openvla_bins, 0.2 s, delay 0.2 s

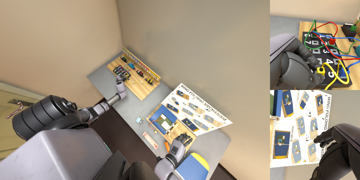R 317 355 580, 86 21 47, 14 -97 19, 96, tips 15 -12 123, 26 105 124, 5 106 125, -16 106 122, -40 102 103. L -115 -133 944, 44 -20 87, 82 50 -30, 0, tips 17 -35 124, 21 -56 126, 5 -45 63, -12 -43 56, -28 -40 51. Base. Head 46 69. Camera 874, 0 -36 -93

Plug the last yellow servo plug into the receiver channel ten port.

128 128 128 128 128 128 255 128 128 128 128 128 128 128 128 128 128 128 128 128 128 128 128 127 127 128 128 128 0 128 128 128 128 128 128 128 128 128 128 128 128 128 128 128 128 128 128 128 128
